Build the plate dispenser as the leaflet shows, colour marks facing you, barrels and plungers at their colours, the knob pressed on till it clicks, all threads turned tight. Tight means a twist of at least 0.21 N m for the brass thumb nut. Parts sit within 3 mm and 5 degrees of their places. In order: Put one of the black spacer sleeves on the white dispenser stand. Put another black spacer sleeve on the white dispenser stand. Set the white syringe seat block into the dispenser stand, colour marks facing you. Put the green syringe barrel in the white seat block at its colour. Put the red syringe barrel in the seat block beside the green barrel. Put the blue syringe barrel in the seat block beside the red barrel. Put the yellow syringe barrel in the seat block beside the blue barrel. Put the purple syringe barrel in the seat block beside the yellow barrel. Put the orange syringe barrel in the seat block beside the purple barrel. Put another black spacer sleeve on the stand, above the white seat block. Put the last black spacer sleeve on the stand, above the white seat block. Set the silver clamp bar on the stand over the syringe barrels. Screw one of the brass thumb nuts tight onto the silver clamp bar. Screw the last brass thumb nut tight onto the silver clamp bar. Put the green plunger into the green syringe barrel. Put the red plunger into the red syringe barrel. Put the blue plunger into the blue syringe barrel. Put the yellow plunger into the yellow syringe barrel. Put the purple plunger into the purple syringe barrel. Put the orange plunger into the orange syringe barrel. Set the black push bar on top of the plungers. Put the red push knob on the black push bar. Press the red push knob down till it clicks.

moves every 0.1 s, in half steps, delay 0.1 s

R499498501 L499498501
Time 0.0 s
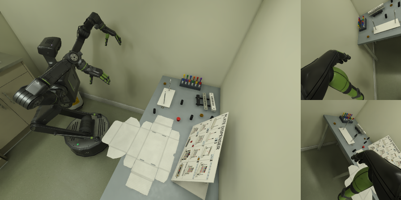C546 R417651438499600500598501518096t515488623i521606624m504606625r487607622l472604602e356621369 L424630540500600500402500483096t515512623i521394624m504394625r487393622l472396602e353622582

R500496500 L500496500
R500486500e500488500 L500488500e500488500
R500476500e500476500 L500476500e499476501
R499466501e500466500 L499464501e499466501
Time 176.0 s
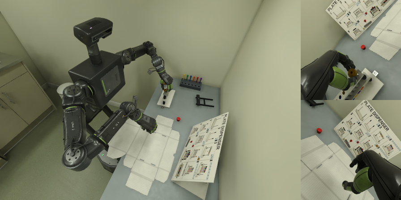C546 R501680364499600500599501489027t515517624i515576625m506543574r490540566l479539559e431639305 L533679452500600500424500565020t515470624i524436625m507434625r490457556l478458551e497638543

hold
hold
L499498499
L500498497
hold
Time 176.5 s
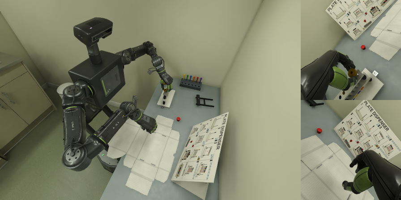C546 R501680364499600500599501489027t515517624i515576625m506543574r490540566l479539559e431639305 L533679452500600500424500565020t515470624i524436625m507434625r490457556l478458551e498639542

hold
hold
L497500503499500499500
L497502503497500497500
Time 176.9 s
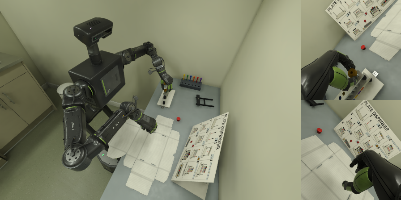C546 R501680364499600500599501489027t515517624i515576625m506543574r490540566l479539559e431639305 L533680452500600499424501565020t515470624i524436625m507434625r490457556l478458551e497638543

L497504500497500497500
L497504500
L497506500
L497508500
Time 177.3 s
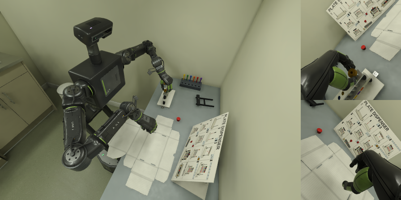C546 R501680364499600500599501489027t515517624i515576625m506543574r490540566l479539559e431639305 L533681452502600498424502565020t515470624i524436625m507434625r490457556l478458551e496637544

hold
hold
L499498499
hold
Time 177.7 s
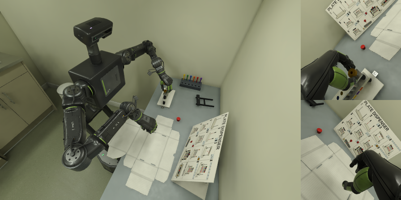C546 R501680364499600500599501489027t515517624i515576625m506543574r490540566l479539559e431639305 L533682452501600498424502565020t515470624i524436625m507434625r490457556l478458551e496637544

hold
L497504500
L497510500
L497510500
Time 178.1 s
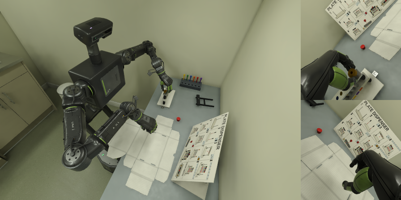C546 R501680364499600500599501489027t515517624i515576625m506543574r490540566l479539559e431639305 L533684452502600498424502564020t515470624i524436625m507434625r490457556l478458551e496637544

L497506500
hold
hold
L500500500t501491498i499504499m499505498
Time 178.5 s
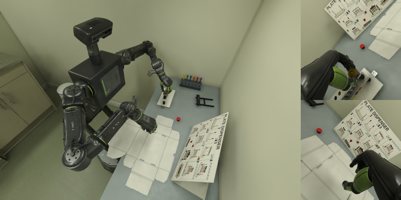C546 R501680364499600500599501489027t515517624i515576625m506543574r490540566l479539559e431639305 L533684452502600498424502565020t515470624i524436625m507434625r490457556l478458551e496637544

L501500499t500497500i500501500m500502500
L503498497t500501500i500499500m500499500
L507498495t500503500i500496500m501496500
L510500492501500501500t500504499i500494500m500494500
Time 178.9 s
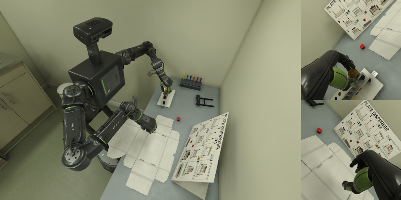C546 R501680364499600500599501489027t515517624i515576625m506543574r490540566l479539559e431639305 L534684451501600498424502565025t515474625i524435625m507434625r490457556l478458551e497639543

L512500492t500506499i500492500m500493500r500502504l500502504
L521498500501500501500t499504499r500501504l500501503
L530498506t499502499r500502507l501502506
L534498495l501500503
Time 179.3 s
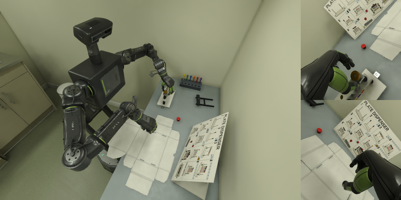C546 R501680364499600500599501489027t515517624i515576625m506543574r490540566l479539559e431639305 L539685451500600499424500564042t515484624i524427625m507427625r490459561l478460555e498643541

L529498480t500497500r500500504l500500503
L514496467t501495500r500500502l500500502
L495496461t502494500r500500502
L476498467t505493500r500500502
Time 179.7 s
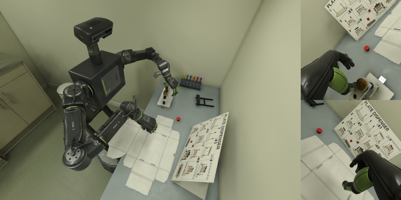C546 R501680364499600500599501489027t515517624i515576625m506543574r490540566l479539559e431639305 L542685445500600499424501565036t508478623i524427625m507427625r490459564l478460558e503651535

L459498479t508496501r500500502l501500501
L453500498t509502501
L458502519t508507502r500501501
L476502535t504511502l500501501
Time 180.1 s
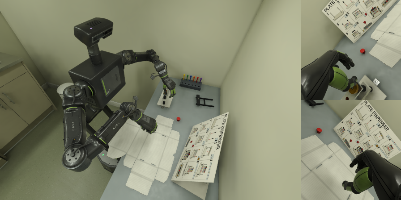C546 R501680363500600500599500489027t515517624i515576625m506543574r490540566l479539559e431639305 L535684446500600499424501565029t521472623i524427625m507427625r490460566l479460559e502651536

L498502541t500512502
L519502533t496511502
L534500520t494507501
L535500500t493502500
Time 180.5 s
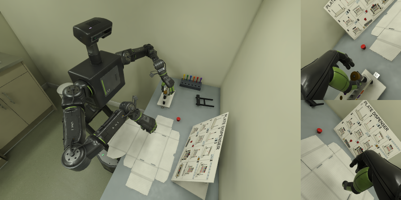C546 R501680364500600500599500489027t515517624i515576625m506543574r490540566l479539559e431639305 L538685451500600499424501564045t521487625i524427625m507427625r490460566l478461560e498643541

L530498481t493497499
L514498467t496494499
L498496460t499491499
L477496466t503489500
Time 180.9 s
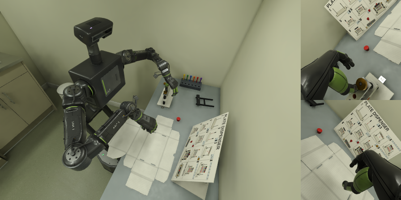C546 R501680364499600500599501489027t515517624i515576625m506543574r490540566l479539559e431639305 L543685447500600499424501565044t506487624i524427625m507427625r490460566l478461560e503652535

L461498478t509490500
L452498497t512496501
L456502516t512504502
L475502534t509511503
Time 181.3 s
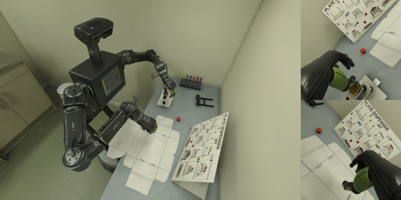C546 R501680363499600500599501489027t515517624i515576625m506543574r490540566l479539559e431639305 L535684445500600499424501565025t520467622i524427625m507427625r490460566l478461560e502651536

L497502543t503515503
L517502535t498515502
L534502522t494512501
L538502502t494505500
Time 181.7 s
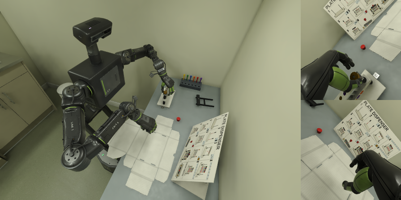C546 R501680364500600500599500489027t515517624i515576625m506543574r490540566l479539559e431639305 L539685451500600499424501564047t523489625i524427625m507427625r490460566l478461560e498644541

L533500484t493499500
L517498467t492492499
L499498459t495487499
L478498464t501484499
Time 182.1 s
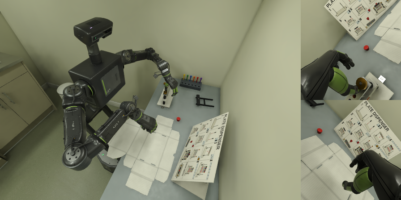C546 R501680364499600500599501489027t515517624i515576625m506543574r490540566l479539559e431639305 L542685446500600499424501565045t504487623i524427625m507427625r490460566l478461560e503652535

L460498475t508485500
L453498495t513490501
L456500516t513500502
L472502534t512509503
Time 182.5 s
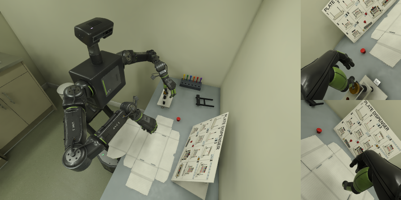C546 R501680363499600500599501489027t515517624i515576625m506543574r490540566l479539559e430639305 L536685445501600499424501565020t517462621i524427625m507427625r490460566l478461560e502651536

L492502541t507515504
L516504536t500520504
L533504527t495522504
L540504509t490518502
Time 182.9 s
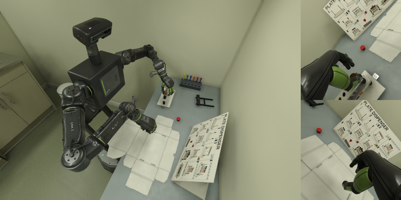C546 R500680364500600500599500489027t515517624i515576625m506543574r490540566l479539559e431639305 L537685450500600499424500565040t531483624i524427625m507427625r490460566l478461560e498644541

L539502490t488507501
L521500471t489496500
L506498460t490487500
L508498461t493479500
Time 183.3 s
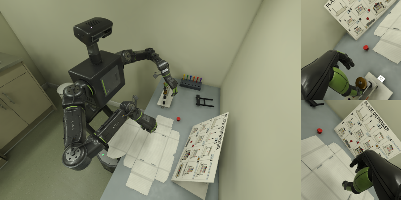C546 R501680365499600500599501489027t515517624i515576625m506543574r490540566l479539559e431639305 L543685446500600500424500565058t505500623i524427625m507427625r490460566l478461560e502652535

L510496466t501474500
L480498468t509475500
L447498479t507489499
L437496507t505500500
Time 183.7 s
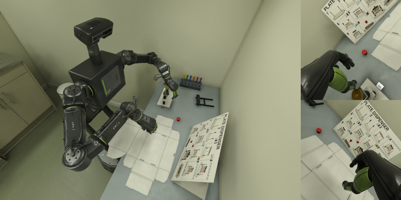C546 R501680363499600500599501489027t515517624i515576625m506543574r490540566l479539559e431639305 L537685440500600499424501565032t513474623i524427625m507427625r490460566l478461560e505657530

L447498538t503505501
L474498555
L503498556
L509498535
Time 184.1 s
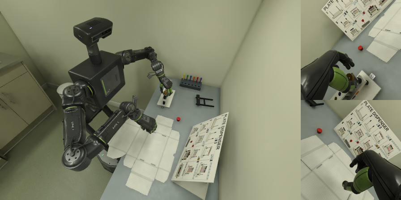C546 R501680364500600500599500489027t515517624i515576625m506543574r490540566l479539559e431639305 L533685452501600499423501564037t515479624i524427625m507427625r490460566l478461560e497643542

Lt500501500
hold
hold
L504496493
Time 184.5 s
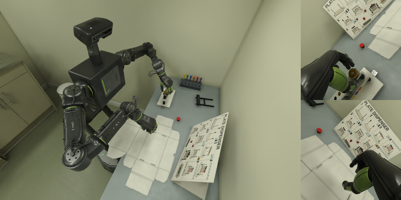C546 R501680364499600500599501489027t515517624i515576625m506543574r490540566l479539559e431639305 L534685452500600499424501565037t515479624i524427625m507427625r490460566l478461560e496641543

L514498488
L522500496
L531498504
L534498495t500496499
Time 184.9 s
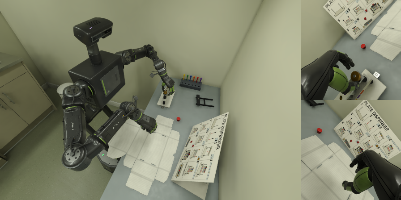C546 R501680364499600500599501489027t515517624i515576625m506543574r490540566l479539559e431639305 L539685451500600499424500564043t515485625i524427625m507427625r490460566l478461560e498645541

L529498480t500494499
L515498465t501492499
L496496459t504491499
L474496466t506492500
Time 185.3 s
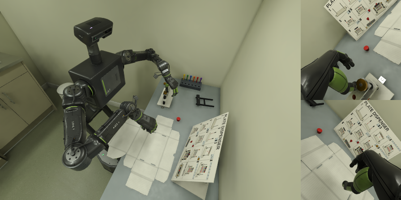C546 R502680364499600500599501489027t515517624i515576625m506543574r490540566l479539559e431639305 L542685445500600499424501565034t511476623i524427625m507427625r490460566l478461560e503654534

L458498481t508497500
L456500504t507502501
L464502524t505506501
L485500535t501507502
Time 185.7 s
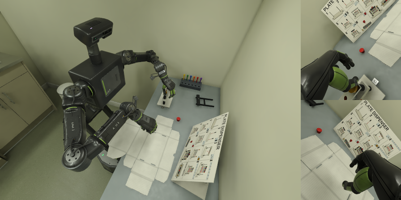C546 R501680364500600500599500489027t515517624i515576625m506543574r490540566l479539559e431639305 L535685446500600499424501565031t521473623i524427625m507427625r490460566l478461560e501652536

L505500537t497509502
L521498530t494508501
L535498518t492505500
L538498497t491500500
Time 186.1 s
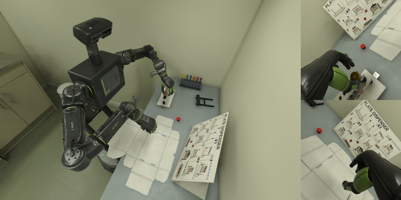C546 R501680364500600500599500489027t515517624i515576625m506543574r490540566l479539559e431639305 L538686451500600499424500564044t520487625i524427625m507427625r490460566l478461560e498645541

L533498478t492495499
L514498464t495491499
L499496456t500489499
L499496462t504491500
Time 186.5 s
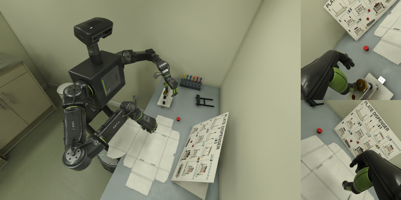C546 R501680364499600500599501489027t515517624i515576625m506543574r490540566l479539559e431639305 L543686444500600499424500565039t506481623i524427625m507427625r490460566l478461560e503654533

L503496470t508493500
L478498480t506498500
L448498488t503502500
L441498512
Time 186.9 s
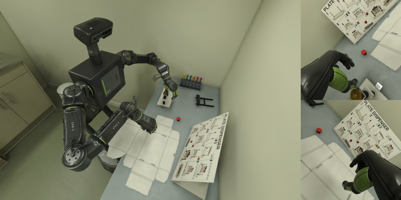C546 R501680364499600500599501489027t515517624i515576625m506543574r490540566l479539559e431639305 L536686441500600499424501565036t515478624i524427625m507427625r490460566l478461560e505658529

L454498536
L479496553
L501496555
L507498534
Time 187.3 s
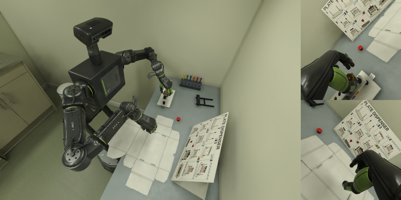C546 R501680364500600500599500489027t515517624i515576625m506543574r490540566l479539559e431639305 L533685451500600499424501564037t515479624i524427625m507427625r490460566l478461560e497644541

hold
hold
hold
hold
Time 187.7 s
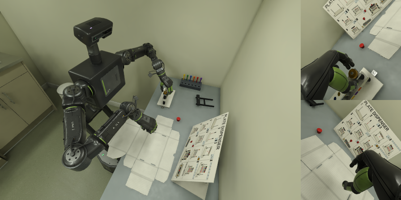C546 R501680364499600500599501489027t515517624i515576625m506543574r490540566l479539559e431639305 L533685451500600499424501565037t515479624i524427625m507427625r490460566l478461560e496642543

Lt501495500i500502500m500502500r500500499l501500499
Lt500496500i500504500m500504500l501500500
Li500504500m500504500
Lt500497500i500504500m500504500
Li500504500m500504500
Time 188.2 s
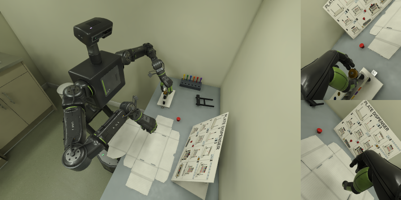C546 R501680364499600500599501489027t515517624i515576625m506543574r490540566l479539559e431639305 L533685452500600499424501565029t515475624i524430625m507431625r490460566l479461559e496642543

Lt500497500i500504500m500504500
Lt500497500i500505500m500504500
Lt500502500i500505500m500504500
Li500505500m500504500
